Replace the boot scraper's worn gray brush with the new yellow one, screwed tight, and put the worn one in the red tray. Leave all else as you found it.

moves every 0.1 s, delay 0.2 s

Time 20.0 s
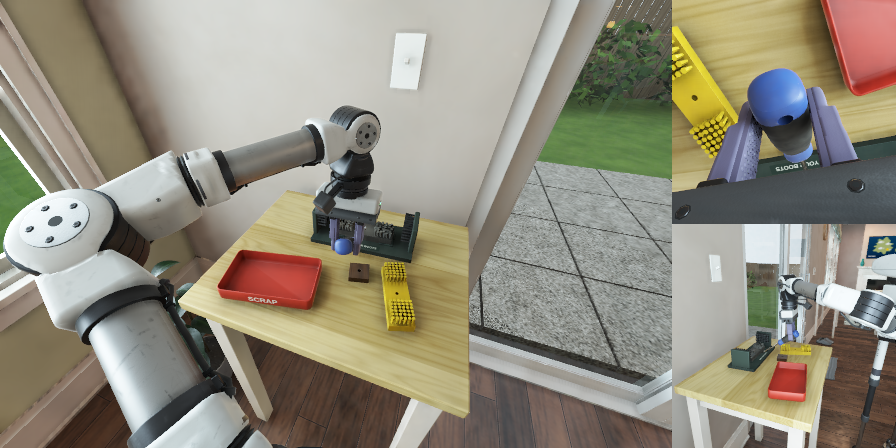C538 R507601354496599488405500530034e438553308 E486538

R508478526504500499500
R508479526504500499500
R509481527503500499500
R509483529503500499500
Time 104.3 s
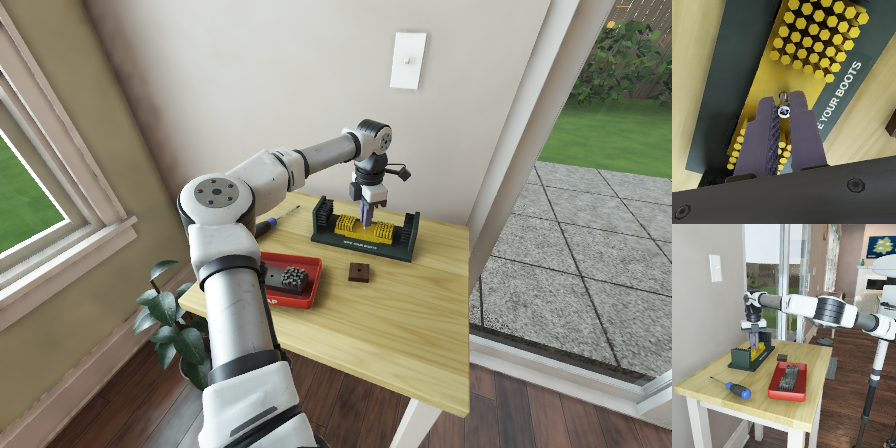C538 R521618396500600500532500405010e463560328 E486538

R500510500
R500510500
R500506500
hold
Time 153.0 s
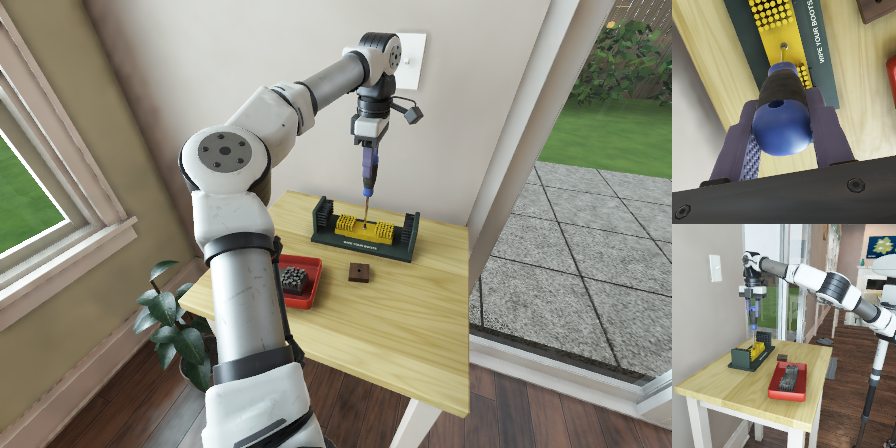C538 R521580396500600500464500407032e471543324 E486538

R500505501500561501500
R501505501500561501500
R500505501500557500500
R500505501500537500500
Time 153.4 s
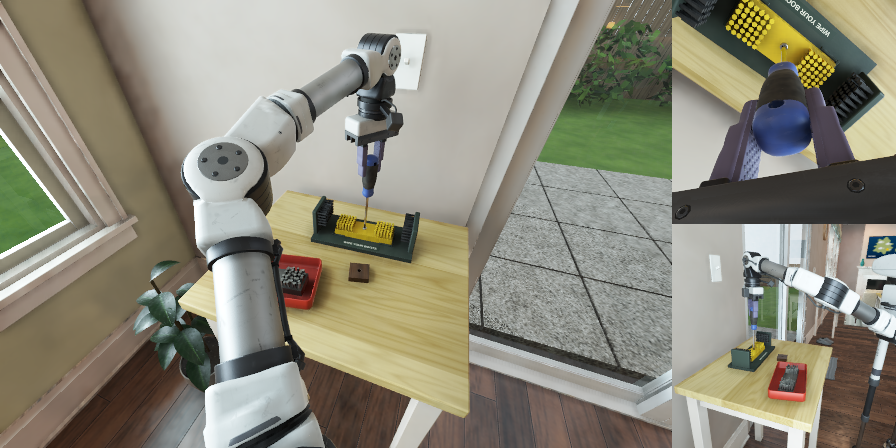C538 R521580396500600500406500465032e471548326 E486538

R500504500500516500500
hold
hold
R500504501499522500500
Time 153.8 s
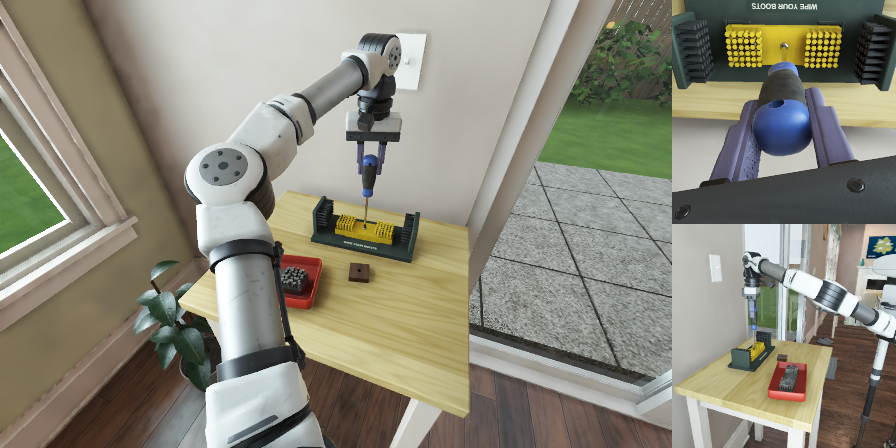C538 R521580396500600500400500507032e470549326 E486538

R500505501500544500500
R500505500500554500500
R500504500500552500500
R500504501500534500500
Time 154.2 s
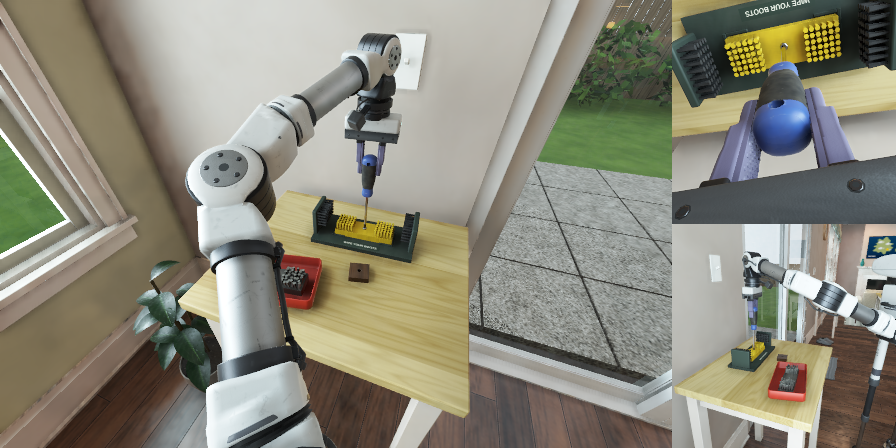C538 R521580396500600500407500536032e470550327 E486538

hold
R501504501500503500500
hold
R500504501500504500500
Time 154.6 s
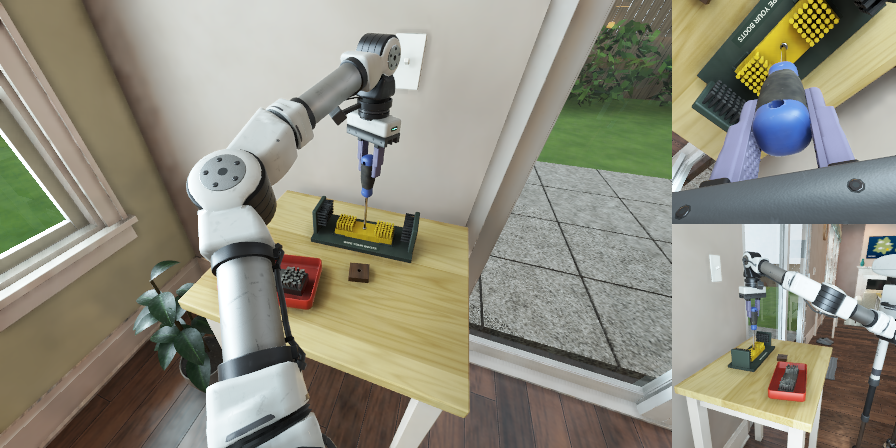C538 R521580396500600500434500576032e470551327 E486538

R500504500500522500500
R500504500500542500500
R500504500500553500500
R500504501500552500500
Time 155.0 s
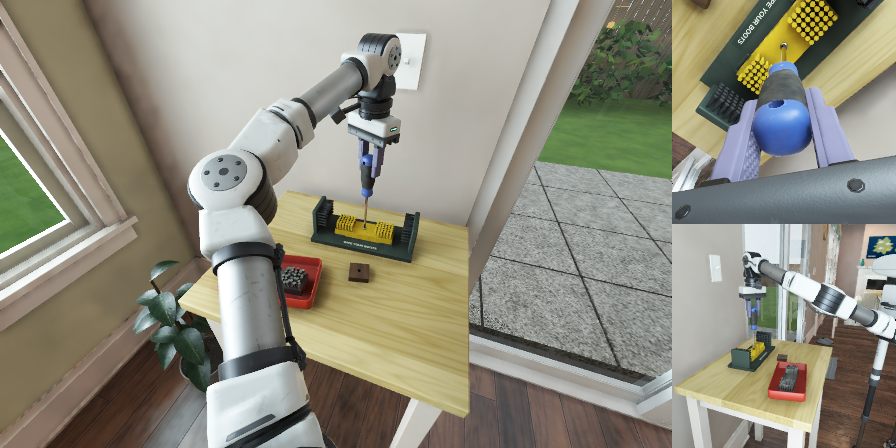C538 R521580396500600500444500583032e470551328 E486538

R500504501500534500500
hold
R500504501500503500500
hold
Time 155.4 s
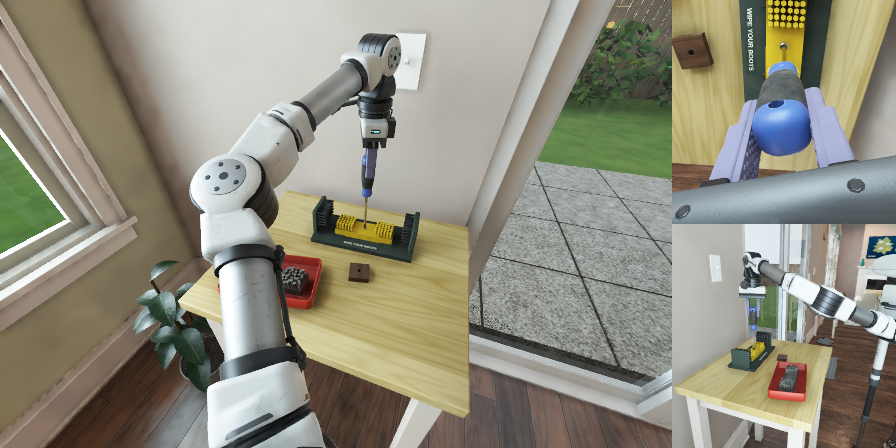C538 R521580396500600500505500600032e470553328 E486538

R500504501500504500500
R500504500500522500500
R500504500500542500500
R500504500500553501500
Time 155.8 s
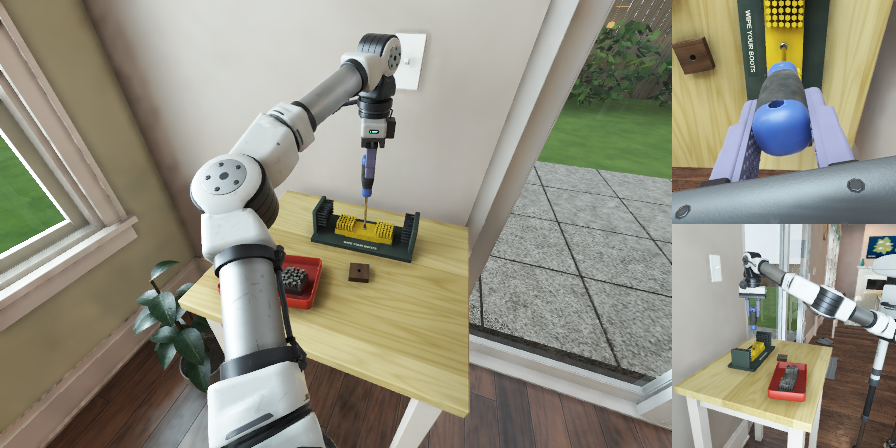C538 R521580396500600500512500599032e470553328 E486538

R500504501500552501500
R500504501500535500500
hold
hold
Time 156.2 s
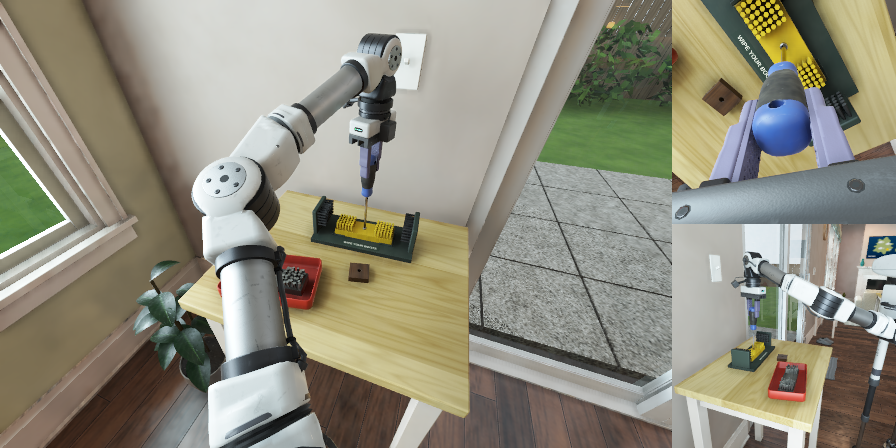C538 R521580396500600500572500570032e470555329 E486538

hold
R500504500500516500500
R500504500500530500500
R500504501500537500500e499496498
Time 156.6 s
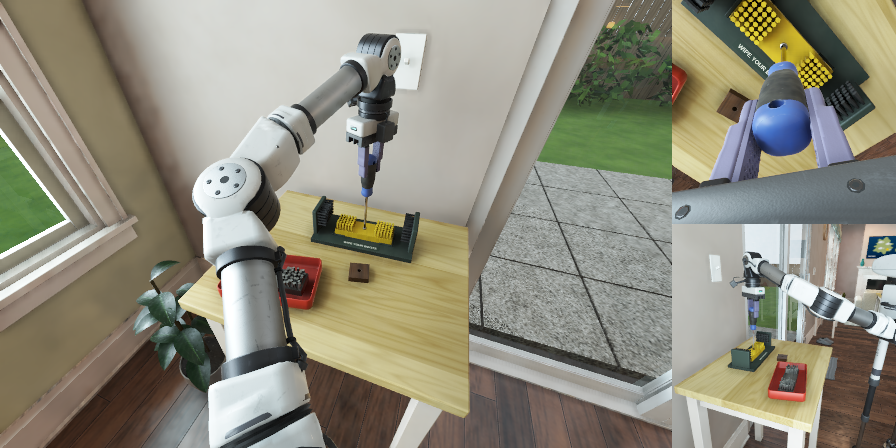C538 R521580396500600500575500566032e470555329 E486538

R500505501499535501500
R500505501500524501500
hold
R500505500500505500500
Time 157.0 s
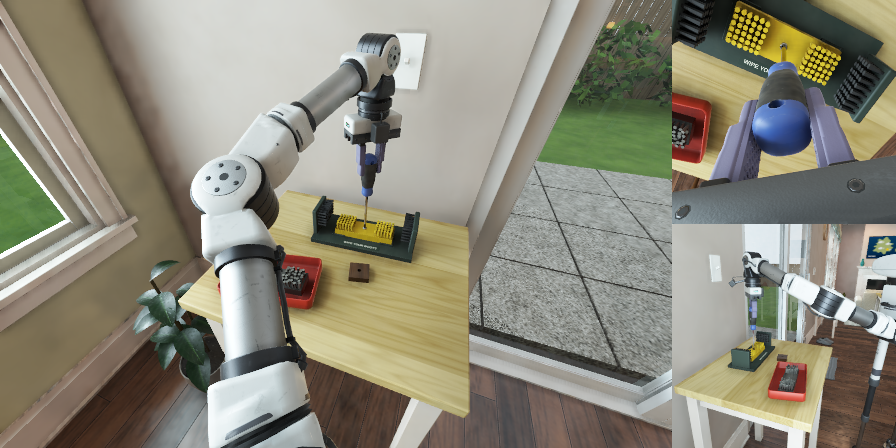C538 R521580396500600500596500526032e470553328 E486538

hold
R500504501500503500507
R500501501
R500498501500501500500
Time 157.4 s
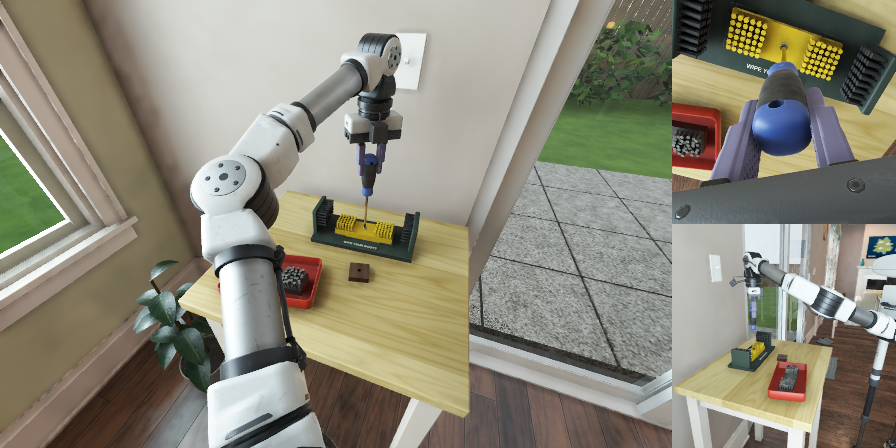C538 R521580396500600500597500523032e470553328 E486538

R500496500500500500500
R500494500500499500500
R500491499501496500500
R500491499500495500500
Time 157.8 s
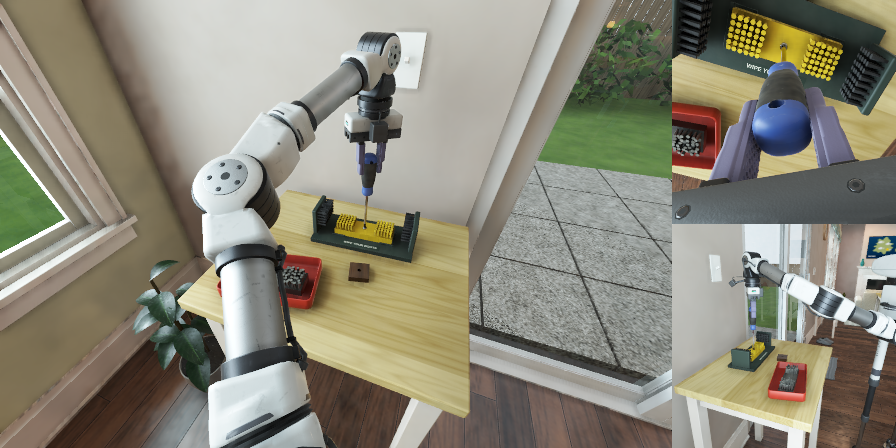C538 R521580396500600500597500524032e471553328 E486538

R500489501500495500500
R499486503501494499500
R494485509503482497500
R487488518505468495500
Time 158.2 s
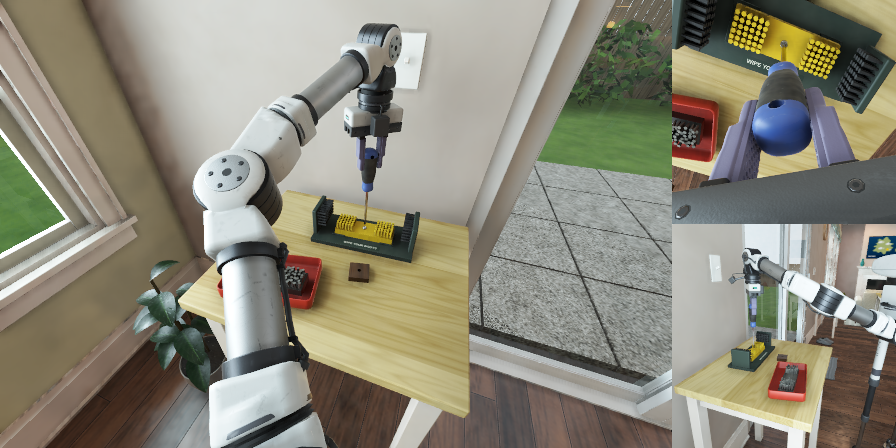C538 R521575396500600500595500530032e472550327 E486538

R483491525505457492500
R480493527505451490500
R476496526505449488500
R471499524504449486500
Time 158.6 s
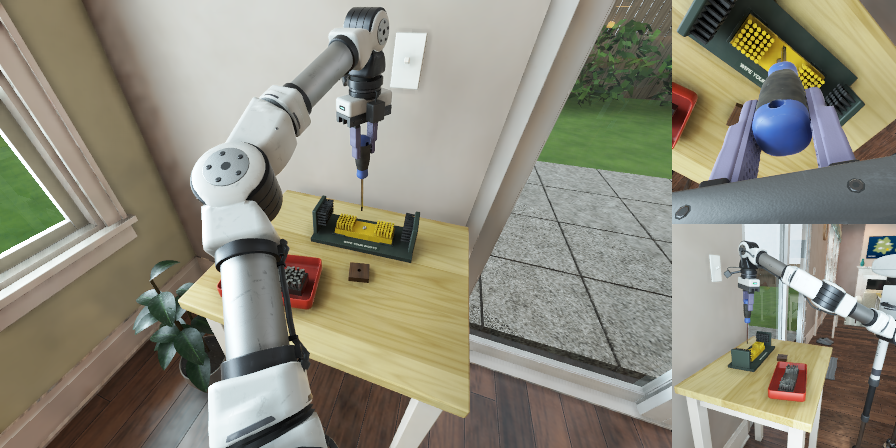C538 R516571402506600507576491565032e472549327 E486538

R463505521502450484500
R455511518501451483500
R447518513500455483500
R443523508500460483500
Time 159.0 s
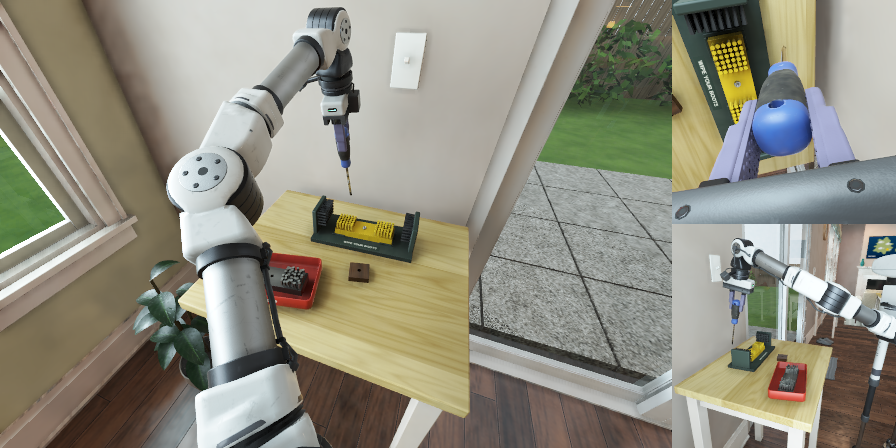C538 R502571413516596521501478598032e460551323 E486538

R441525504499463483500
R442525503498465483500
R447523503497469485500
R455523502497475487500
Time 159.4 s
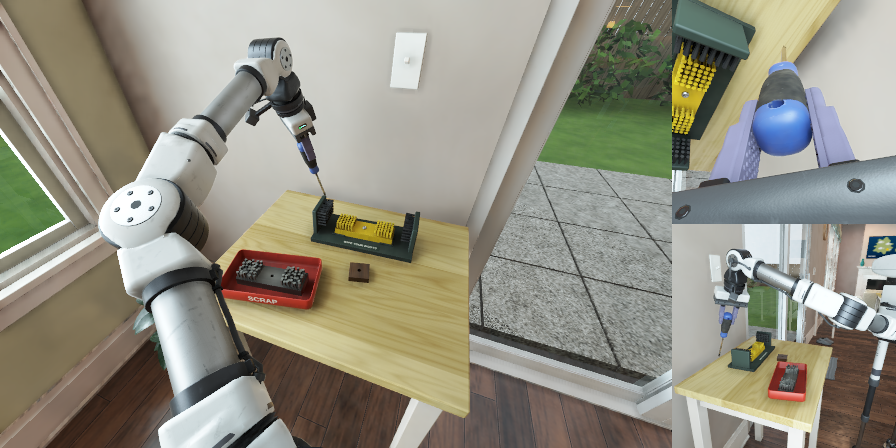C538 R481579416523592531448484584032e446557317 E486538

R470524499499485492500
R483525494500493497500
R487524485499498500500
R484522478
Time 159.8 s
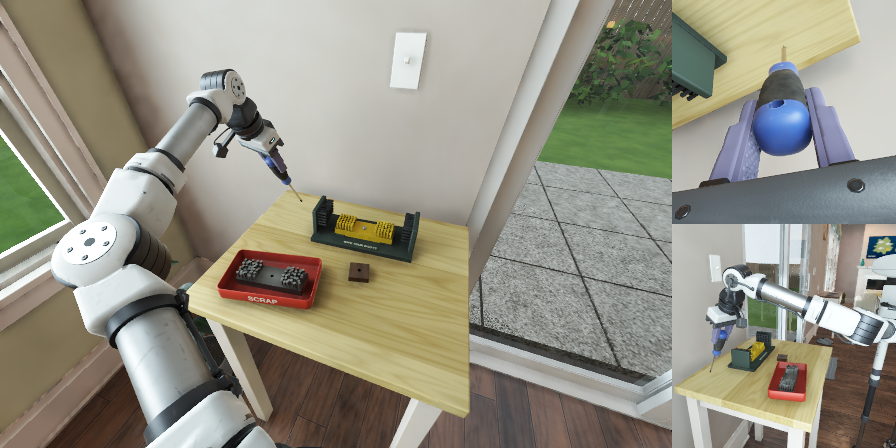C538 R462589417527589537420499560032e435565310 E486538

R482524475498500501507
R483527477
R485530479
R486532481
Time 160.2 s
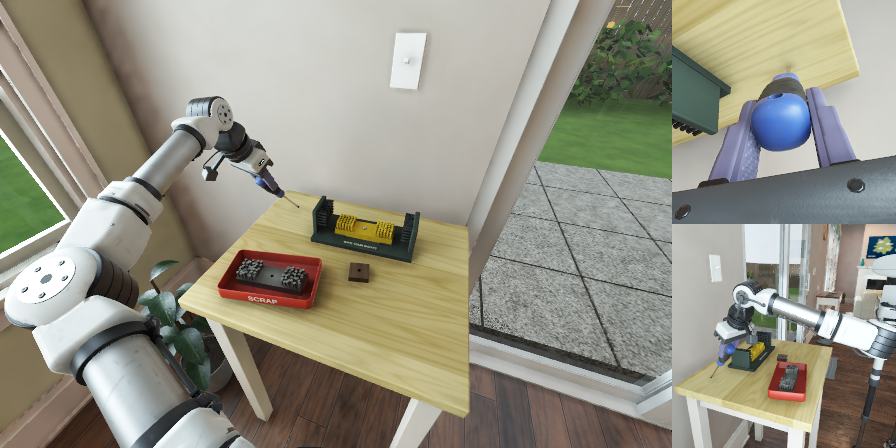C538 R455600408527588538419500558033e424572299 E486538

R488533485498501501500
R490534487
R493531491
R495527493
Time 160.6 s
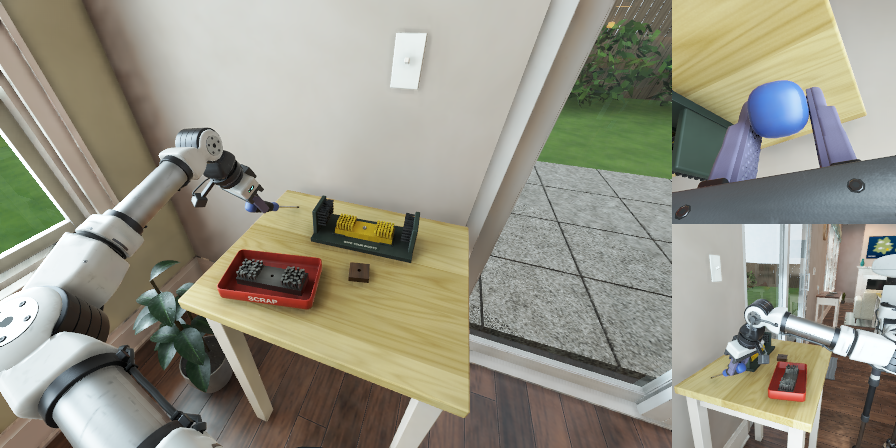C538 R450611401526589537419500558033e419578293 E486538

R497523496
R498520498
R499518499
R500515499
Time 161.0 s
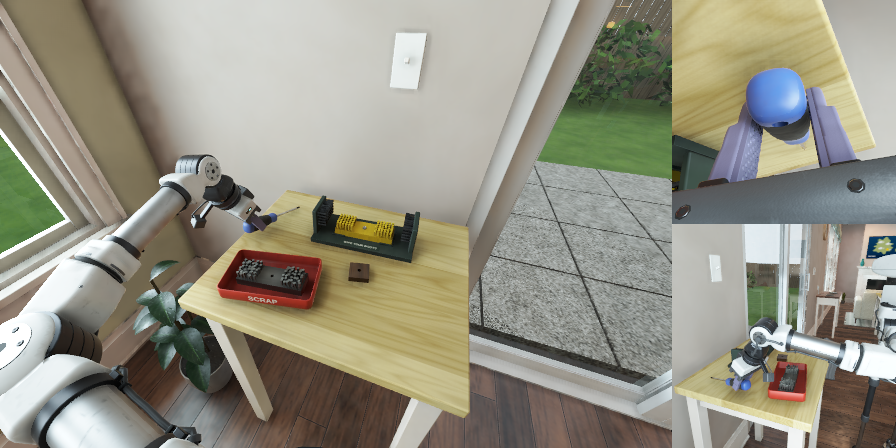C538 R448623398526589537419500559033e417584289 E486538

R500509499
hold
hold
hold
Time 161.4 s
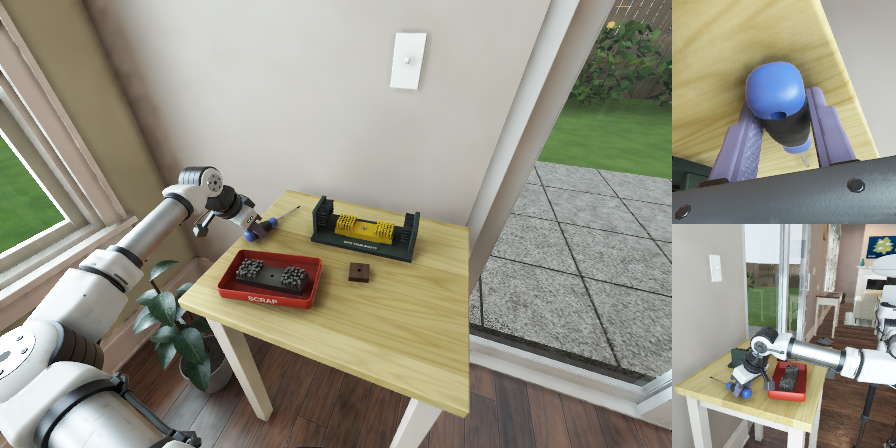C538 R448628398526589537419499559033e417587288 E486538

R500503500498500500519
hold
hold
R500503500499500501500
hold
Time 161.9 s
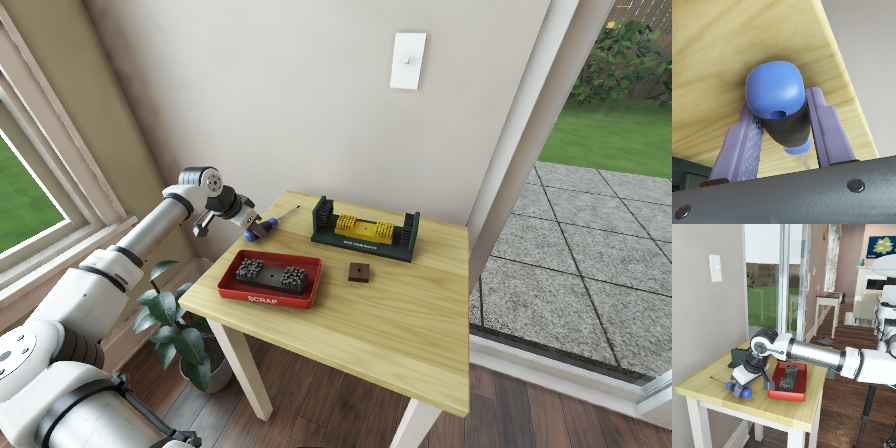C538 R448628398527589536419500559032e417586288 E486538

hold
hold
hold
R500493500
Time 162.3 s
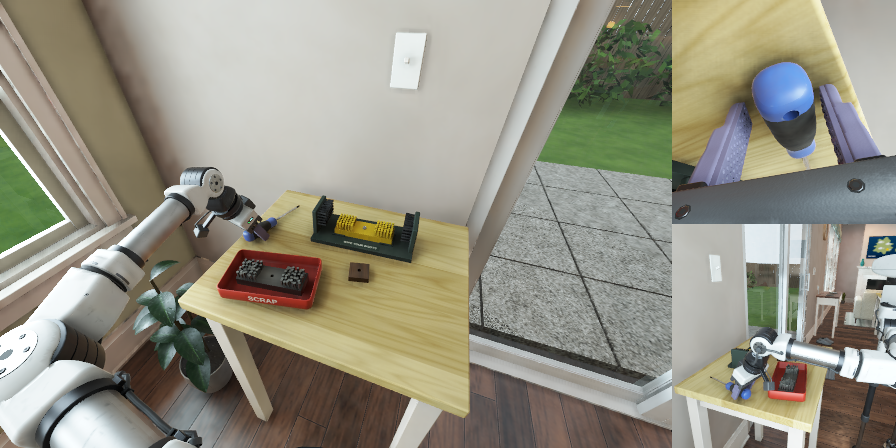C538 R448629398526590536419500559051e417586289 E486538

R500485500
R500472499500500501500
R501461498501499503500
R501453495501499507500
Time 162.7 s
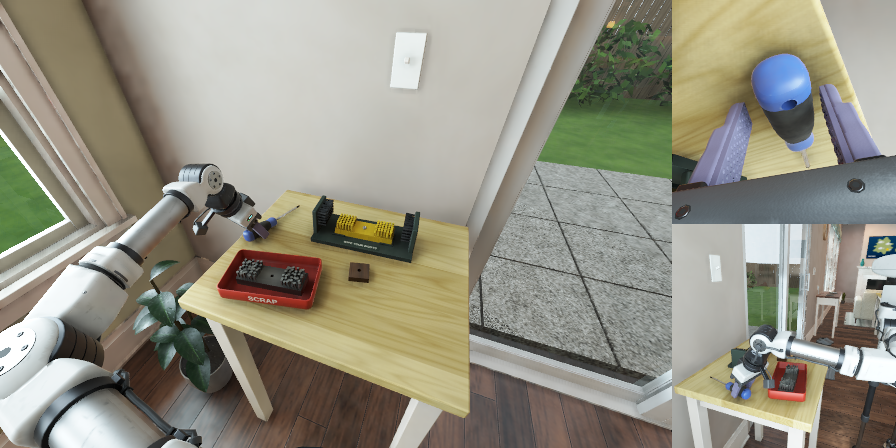C538 R448626398526590536419500559051e417585289 E486538

R500449493502498510500
R500452492502497511500
R501459492502498510500
R501472494502499507500e503481498
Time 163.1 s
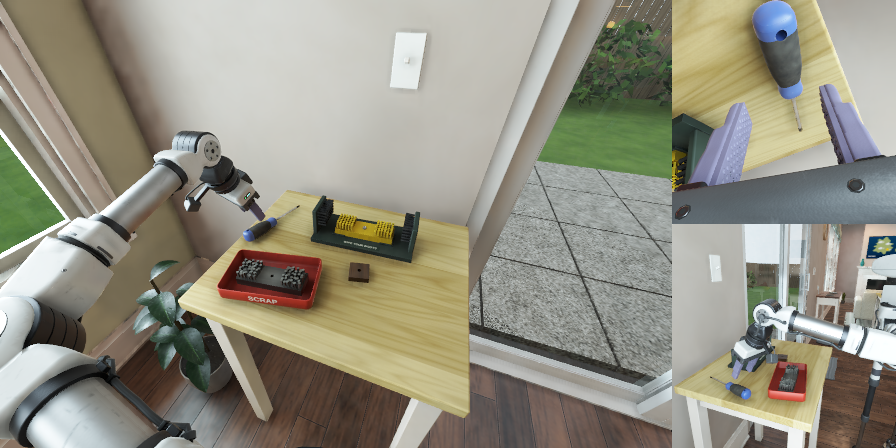C538 R448608396517591538418492557051e417573288 E486538

R500483497501499505500e502490499
R499492499
hold
hold
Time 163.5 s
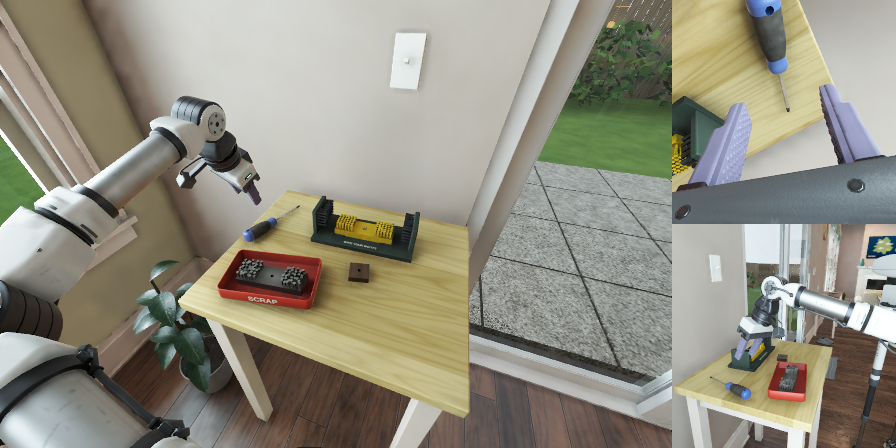C538 R448594393505591540419480555051e419563287 E486538

hold
hold
hold
hold
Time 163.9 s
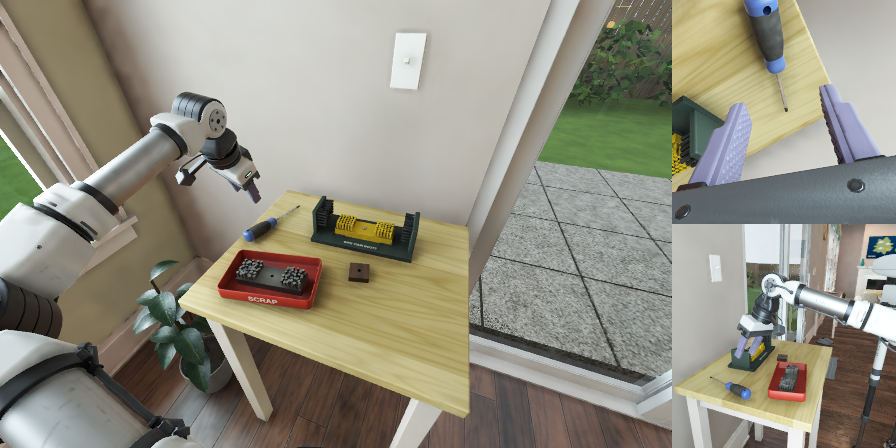C538 R448594393505591540419480555051e419563287 E486538

hold
hold
hold
hold
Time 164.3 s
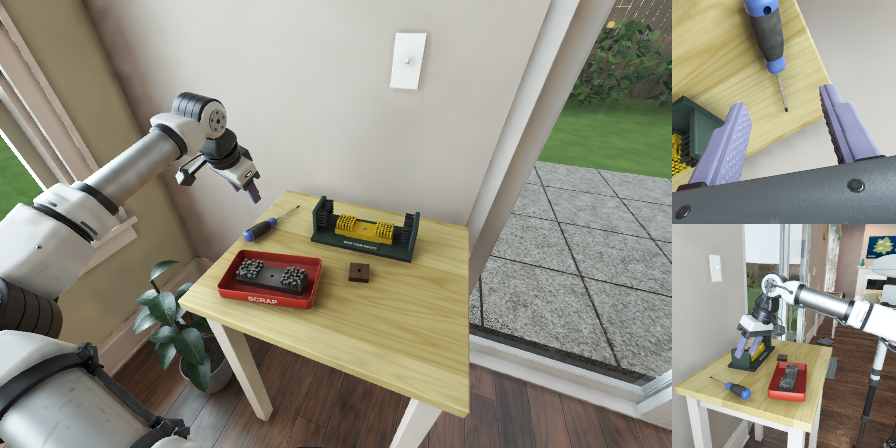C538 R448594393505591540419480555051e419563287 E486538

done
